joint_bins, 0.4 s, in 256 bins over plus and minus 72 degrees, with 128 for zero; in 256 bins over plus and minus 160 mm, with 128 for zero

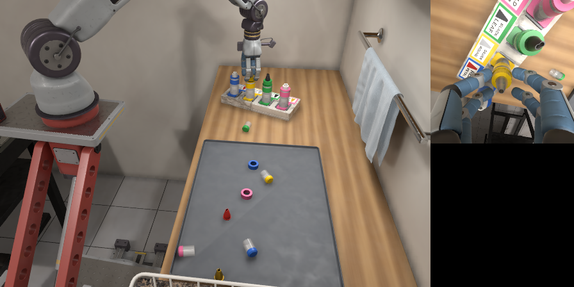R joints 45 55 78 0 47 116, 658 -477 138, 0 0 -100, -95 -32 0, 30, tips 18 -23 146, 18 23 147, -18 23 147, -18 -23 147. Torso joints 562. Base. Camera -582 -596 739, 78 17 -60, 20 -98 -1

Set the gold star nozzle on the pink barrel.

133 113 139 128 132 128 62 128 128 128 128 128 128 128 128 128 128 128 128 128 128 128 128
